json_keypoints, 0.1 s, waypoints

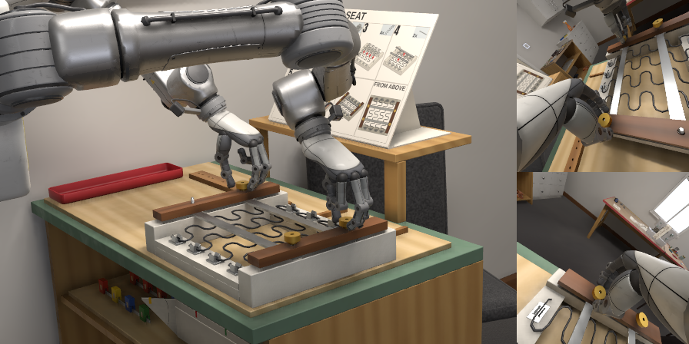R 647 -187 112, 0 0 -100, -1 -100 0, 31, tips 15 27 134, 26 73 136, 7 74 135, -11 43 71. L 649 137 110, -2 0 -100, -58 81 1, 30, tips 15 -27 134, 26 -73 135, 7 -74 135, -11 -44 71. Base. Camera -288 -1266 592, 55 79 -26, 81 -58 -5
{"right": {"points": [646.8, -186.7, 232.3, 647.1, -161.3, 112.4, 646.4, -211.8, 112.3], "thumb": [14.7, 26.9, 134.2], "index": [25.9, 73.3, 135.5], "middle": [6.6, 74.0, 135.1], "ring": [-11.1, 43.1, 71.3]}, "left": {"points": [651.1, 136.6, 230.4, 634.3, 157.1, 110.7, 663.5, 116.6, 110.1], "thumb": [14.7, -27.4, 134.3], "index": [26.0, -73.2, 135.3], "middle": [7.0, -73.7, 135.1], "ring": [-10.6, -43.6, 71.2]}, "base": [0.0, 0.0, 0.000]}

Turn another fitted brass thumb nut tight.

{"right": {"points": [647.3, -187.0, 233.5, 640.2, -162.8, 113.5, 653.6, -211.3, 113.5], "thumb": [15.0, 26.9, 134.4], "index": [25.8, 72.6, 135.4], "middle": [6.9, 73.3, 135.2], "ring": [-11.1, 43.1, 71.4]}, "left": {"points": [649.6, 134.8, 232.2, 629.6, 149.4, 112.2, 668.7, 119.4, 112.2], "thumb": [14.9, -26.8, 133.9], "index": [26.0, -72.3, 135.3], "middle": [7.0, -72.9, 135.2], "ring": [-10.6, -43.5, 70.5]}}
